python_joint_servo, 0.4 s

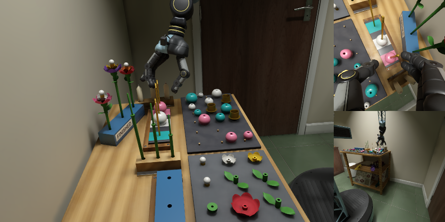R joints 31 50 39 104 -10 22 18, 782 87 926, 23 40 -89, 95 -28 12, 60, tips 0 -41 176, 30 38 177, 0 42 178, -30 113 166. Torso joints 553. Base. Camera 573 910 1252, 22 -86 -46, -97 -20 -10
arm.servo_j([0.537, 0.872, 0.682, 1.816, -0.175, 0.379, 0.309])
arm.gripper.move(0.060)
arm.move_thumb(0.000, -0.041, 0.176)
arm.move_index(0.030, 0.038, 0.177)
arm.move_middle(0.000, 0.042, 0.178)
arm.move_ring(-0.030, 0.113, 0.166)
torso.move(0.553)
base.move(0.000, 0.000, 0.000)

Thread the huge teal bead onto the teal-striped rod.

arm.servo_j([0.640, 0.820, 0.674, 2.004, -0.070, 0.154, 0.411])
arm.move_thumb(0.000, -0.043, 0.176)
arm.move_index(0.030, 0.040, 0.177)
arm.move_middle(0.000, 0.041, 0.178)
arm.move_ring(-0.030, 0.124, 0.158)
